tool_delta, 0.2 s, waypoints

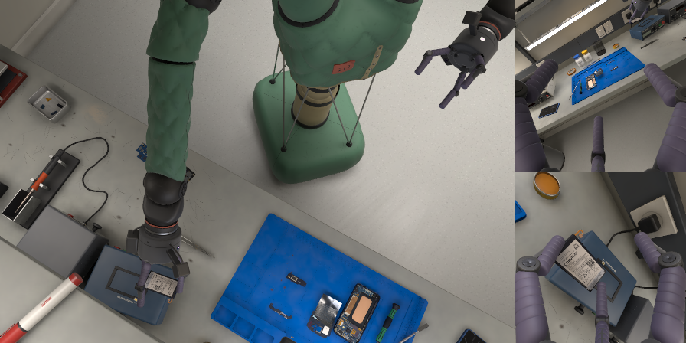R -209 867 22, -17 62 -76, -33 -76 -55, 88. L 386 726 417, -65 9 -76, -76 -3 65, 102. Camera 1025, 1 95 31, 100 -1 0

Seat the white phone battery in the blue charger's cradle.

R438480483513492489494 L500500500500500500500
